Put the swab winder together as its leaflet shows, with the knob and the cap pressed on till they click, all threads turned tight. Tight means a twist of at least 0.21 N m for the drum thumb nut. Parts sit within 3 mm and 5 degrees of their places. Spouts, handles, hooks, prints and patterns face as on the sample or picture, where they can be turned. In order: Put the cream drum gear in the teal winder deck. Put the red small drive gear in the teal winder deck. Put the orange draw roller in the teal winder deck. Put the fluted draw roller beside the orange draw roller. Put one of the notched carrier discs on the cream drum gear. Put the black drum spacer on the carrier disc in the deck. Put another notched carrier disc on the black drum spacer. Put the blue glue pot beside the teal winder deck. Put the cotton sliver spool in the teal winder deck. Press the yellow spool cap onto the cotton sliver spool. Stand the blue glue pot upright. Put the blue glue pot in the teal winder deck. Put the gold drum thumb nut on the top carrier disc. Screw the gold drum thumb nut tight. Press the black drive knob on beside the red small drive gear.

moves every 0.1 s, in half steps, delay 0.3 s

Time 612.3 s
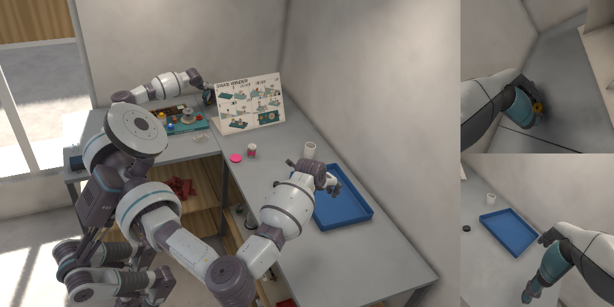C541 R594771493500600501583499557119t521486652i530630654m506630655e509740385 L476845763499600500438499421023t522465654i534421655m509422655e365796678

L500496500t501491498i499503500m500504499
L500480500
L499460498m500505498
L495440494500498497500e492476503
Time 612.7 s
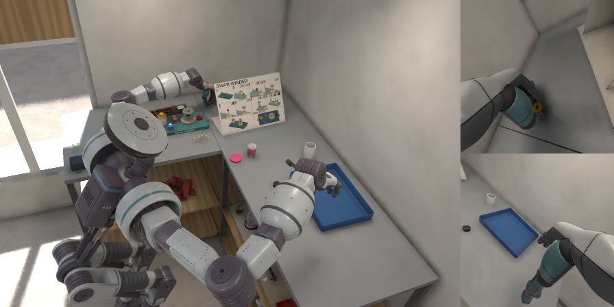C541 R594771493500600500583499557119t521486652i530630654m506630655e509740385 L476846763499600500438499421022t522463653i534421654m509422654e365796678

L491430484500494497500i500504498
L477428460500490500500t500490498i500505498m499506498
L466434436500486500500
L455442418500484500500t501489497
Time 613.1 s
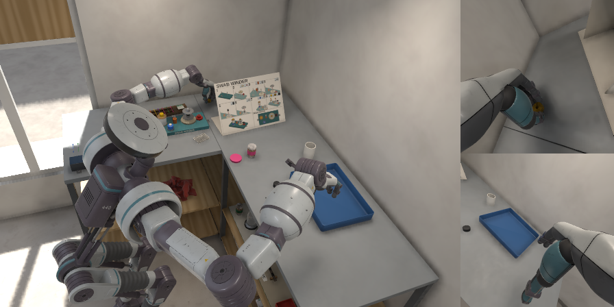C541 R594771493500600500583499556119t521486652i530630654m506630655e509740385 L476839762500600500439500421022t522463653i533421655m509422654e364794678

L452448411500484500500
L450454408498482501500
L448458406498482501500
L449462403498482501500
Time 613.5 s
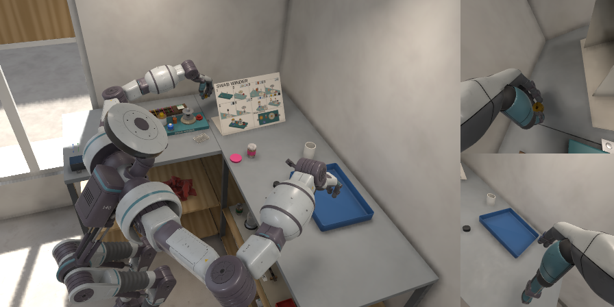C541 R594771493500600501582499557119t521486652i530630654m506630655e509740385 L470825751501600500446501416021t522463653i534422654m509422654e353789677

L449466403498484501500
L449474403498484501500
L451482409498484501500
L460498425498486501500
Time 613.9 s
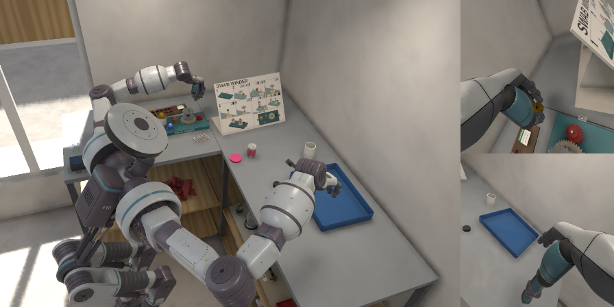C541 R594771493500600501582499557119t521486652i530630654m506630655e509740385 L459816731501600501457502410021t522463653i534421654m509422654e339786673

L471510446497490500500
L487512473496494501500
L496506491
L500502500498500501500
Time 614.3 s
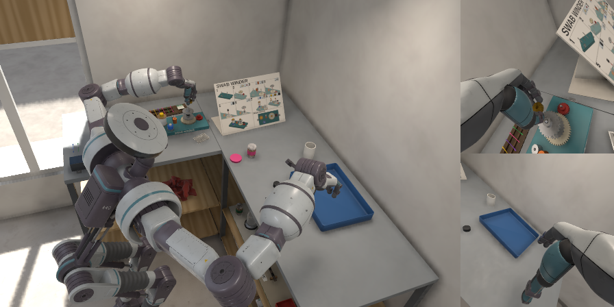C541 R594770493500600501582499557119t521486652i530630654m506630655e509740385 L450812713501600502467502405021t522463653i534421654m509422654e328783669

hold
hold
L502504499
L502508499500500503500
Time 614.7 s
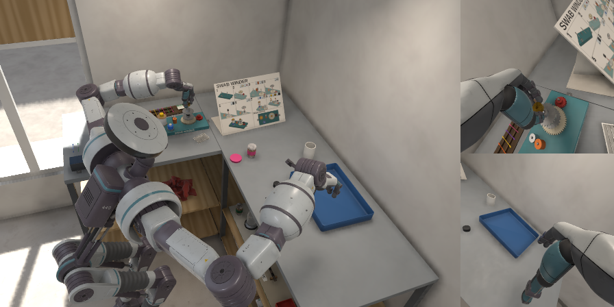C541 R594771493500600500583499556119t521486652i530630654m506630655e509740385 L448814710501600501470501405021t522463653i534421654m509422654e326782668

L502510499
L502510499
L500510497
L499508498
L500508500
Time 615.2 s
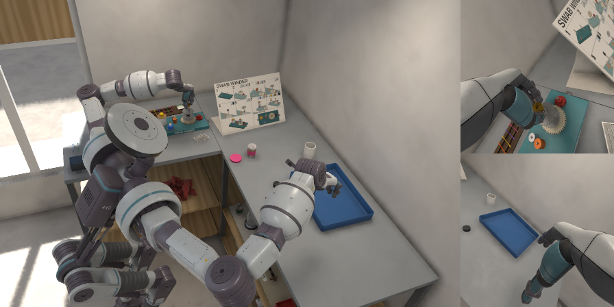C541 R594771493500600500583499556119t521486652i530630654m506630655e509740385 L448815709500600501470501405021t522463653i534421654m509422654e327783668

L500510500
hold
hold
hold
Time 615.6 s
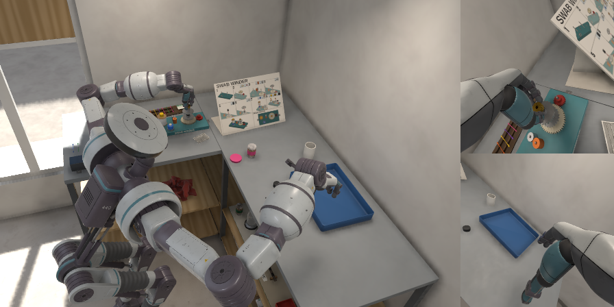C541 R594770493500600500583499557119t521486652i530630654m506630655e509740385 L448817709500600501470501405021t522463653i534421654m509422654e327783668

L500500500500538500500
L500502500500576500500
L499500498500592500500
L499500498500588500500
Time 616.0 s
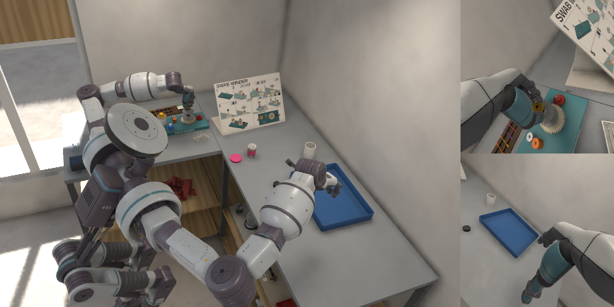C541 R594771493500600500583499557119t521486652i530630654m506630655e509740385 L448818709500600501470501405021t522462653i534421654m509422654e326783668

L500502500499582498500t500492498
L502500499499556498500t500497499i499502499m500502499
L502500499499524498500t501500500i500499500m500499500
Lt501500500
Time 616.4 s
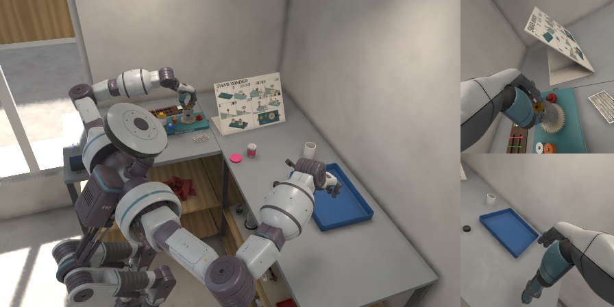C541 R594770493500600501583499557119t521486652i530630654m506630655e509740385 L448818709499600501423500436021t522462653i534421654m508422655e318780664

Lt501500500i500498500m500499500
Lt500501500m500499500
Lt500502500i500498500m500498500
Lm500498500
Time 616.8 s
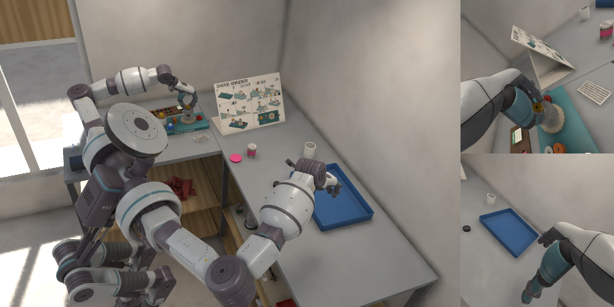C541 R594770493500600501582499557119t521486652i530630654m506630655e509740385 L448818709500600501410501457024t522464653i534420654m508420655e317779663

Li501500500
L501500502498498501500t500503500i500497500m500496500
L505502504495496504500t500508500i500493500m500492500
L510504503495492506500t500511501i499489501m501489500
L513504500494490509500t500512501i500488501m501488500
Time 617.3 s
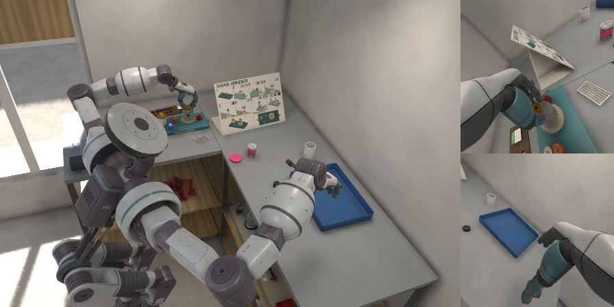C541 R594771493500600501583499556119t521486652i530630654m506630655e509740385 L448818709500600501410500457027t522466653i534418654m508418655e317780663

L512502499494488509500t499512500i500488500m501489500
L512502499494488509500t499511500i500489500m500490500e528504517
L511504501494488509500e528502517
L514504502494488509500t500504500
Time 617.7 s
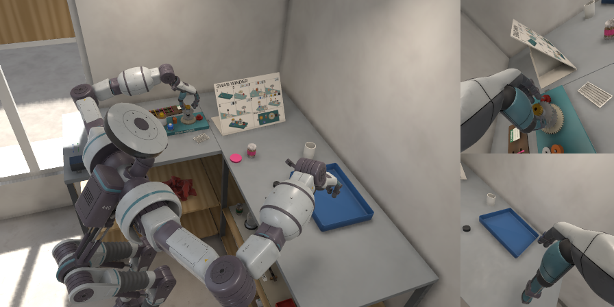C541 R594771493500600500583499556119t521486652i530630654m506630655e509740385 L449819709496600497412495453049t522476654i534407655m509407655e321781665

L514506502496488511500
L512506503496488511500
L512506506494488509500
L514506509493488508500
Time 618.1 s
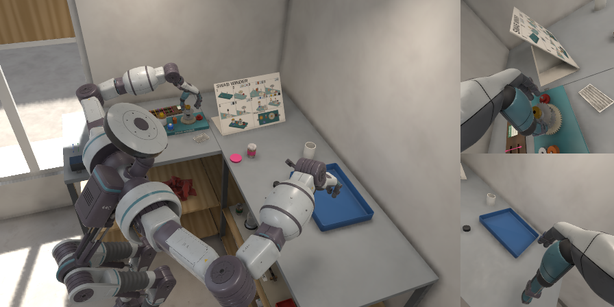C541 R594771493500600500583499556119t521486652i530630654m506630655e509740385 L452819709490599492417488445069t521487654i534397655m509397655e327782668

L510504507
hold
L500500500
hold
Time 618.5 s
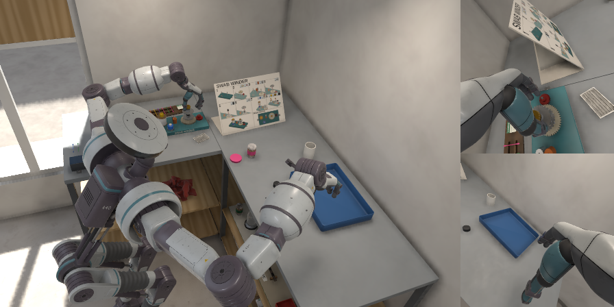C541 R594770493500600500583499556119t521486652i530630654m506630655e509740385 L454820710485598487423480439070t521487653i534397655m509397655e334784671

L500500500
L493500510498496501500
L485500524500490503500
L482500536501486502500
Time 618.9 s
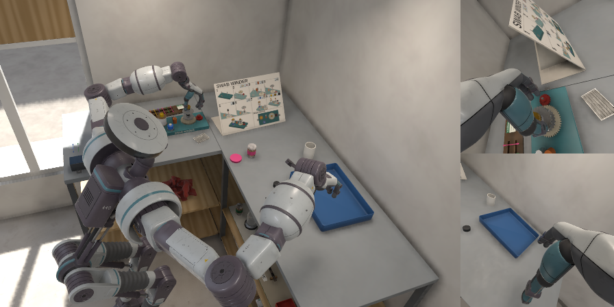C541 R594770493500600500583499557119t521486652i530630654m506630655e509740385 L455821711484598487424479439070t521487653i534397655m509397655e335784672

L486500541500486500500
L500500546500488500500
L515500546500488500500t499496500
L533502533500486500500t500494500
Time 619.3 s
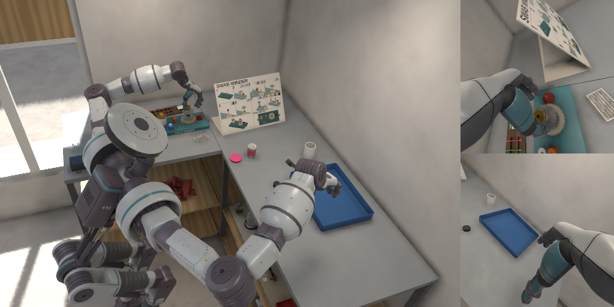C541 R594771493500600501583499557119t521486652i530630654m506630655e509740385 L452821714484598486428478434072t522490653i534397655m509397655e335784672

L544500512500486500500t502493500
L540500487503486500500t504494500
L530500467503486500500t507496500
L506502455502486499500t512501501
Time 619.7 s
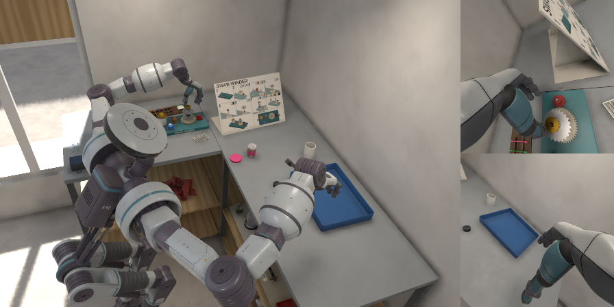C541 R594770494501600500582499557119t521486652i530630654m506630655e509740385 L454821723485598483434478428073t518490653i534397655m509397655e339785673

L482502453500486500500t510507501
L458502472500484500500t506512501
L448500495500486500500t500512501
L450500520500486500500t496510500
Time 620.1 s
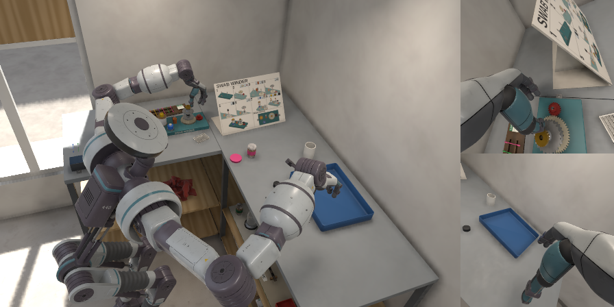C541 R594771493500600500583500556119t521486652i530630654m506630655e509740385 L460821719487598483441478422059t521476652i534397655m509397655e343786675

L462500539500488500500t492506500e480488493
L486502548500488500500t491500500
L511500547500486500500t492495500
L533502530500486500500t495492500
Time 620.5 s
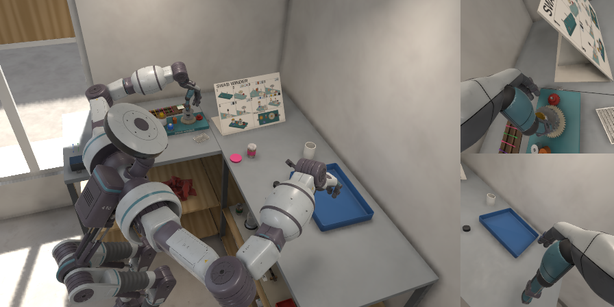C541 R594770493500600501583499556119t521486652i530630654m506630655e509740385 L451821716488598482449478417074t531491654i534397655m509397655e336785672

L543500510500486500500t500490500
L541500484502486499500t505490500
L528500464503486500500t510494501
L506502452501486502500t514500502
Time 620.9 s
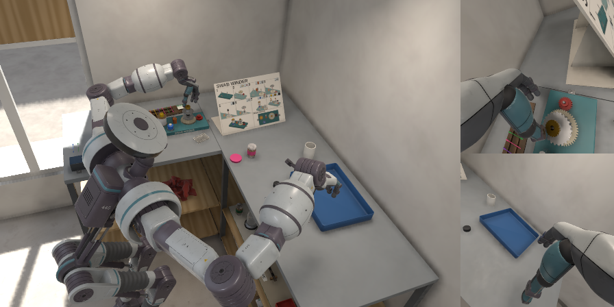C541 R594770494501600500582499557119t521486652i530630654m506630655e509740385 L451821725490598480458478412078t515495653i534397655m509397655e339784673

L484504452501486502500t514510502
L458506469502484499500t509518502
L444504490502484499500t501520501
L446502519500486500500t495515500
